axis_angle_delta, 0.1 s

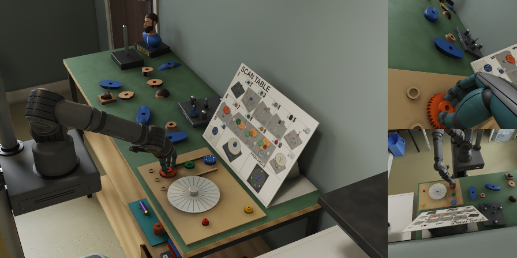R 378 -172 28, 0 0 -100, 76 65 0, 17, tips 13 24 104, 20 53 105, 6 53 105. Base. Camera -102 -1350 1037, 36 75 -56, 90 -44 0

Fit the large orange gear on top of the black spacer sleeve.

position: 0.0 0.5 2.0; rotation: 0.18 0.29 -0.94 0.2; gripper: 0.2; thumb: 0.1 1.3 -0.4; index: -0.1 -0.7 -0.2; middle: 0.0 -0.6 -0.2
base: 0.0 0.0 0.0
